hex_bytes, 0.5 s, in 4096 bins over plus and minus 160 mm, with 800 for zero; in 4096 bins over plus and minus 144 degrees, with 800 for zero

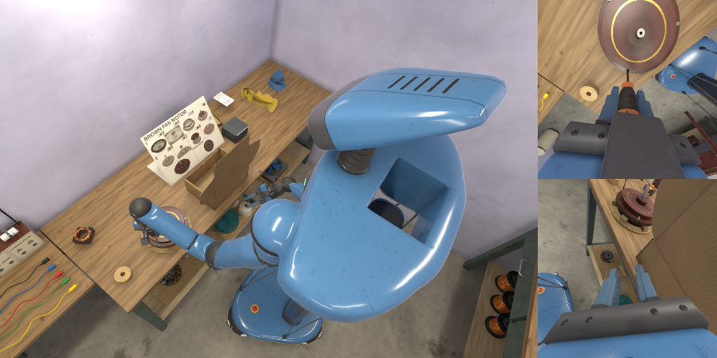R 41 1252 699, -82 55 -18, -50 -52 69, 30. L -344 1177 491, -2 100 2, 100 2 -1, 30. Base. Camera 1380, 9 83 56, 99 -11 0

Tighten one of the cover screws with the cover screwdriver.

800800800800800800ADD80B8048017FE7FEB8AFFF800800800
